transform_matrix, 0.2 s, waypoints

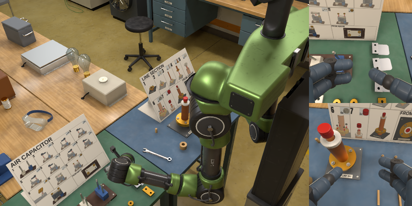R 427 -319 1085, 65 5 -75, 15 -99 6, 60, tips 0 -39 145, 12 38 147, -12 38 147. L 470 317 1087, 65 -5 -76, -9 -100 -1, 23, tips 0 21 129, 12 -20 131, -12 -20 130. Base. Camera -252 811 2200, 51 -55 -66, -75 -66 -4
right matrix: 0.742 0.145 0.655 0.427 0.151 -0.987 0.048 -0.319 0.654 0.063 -0.754 1.085; gripper: 0.060; thumb: 0.000 -0.039 0.145; index: 0.012 0.038 0.147; middle: -0.012 0.038 0.147
left matrix: 0.758 -0.091 0.646 0.470 -0.076 -0.996 -0.051 0.317 0.648 -0.011 -0.762 1.087; gripper: 0.023; thumb: 0.000 0.021 0.129; index: 0.012 -0.020 0.131; middle: -0.012 -0.020 0.130
base: 0.000 0.000 0.000

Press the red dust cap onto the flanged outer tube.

right matrix: 0.766 0.085 0.637 0.421 0.068 -0.996 0.052 -0.321 0.639 0.004 -0.769 1.083
left matrix: 0.758 -0.091 0.646 0.470 -0.076 -0.996 -0.051 0.317 0.648 -0.010 -0.762 1.087; thumb: 0.000 0.020 0.129; index: 0.012 -0.019 0.131; middle: -0.012 -0.020 0.131
